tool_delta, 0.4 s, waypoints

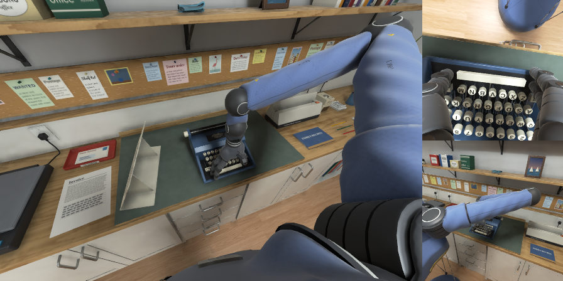R 90 612 417, 0 100 0, -91 0 -42, 151, tips 0 -89 177, 15 82 179, -15 87 177. Base. Head -20 45. Camera 682, 0 71 70, 100 0 0

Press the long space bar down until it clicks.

R500499495500500500501t500497500i500508499m500504501 B500500500 E500500
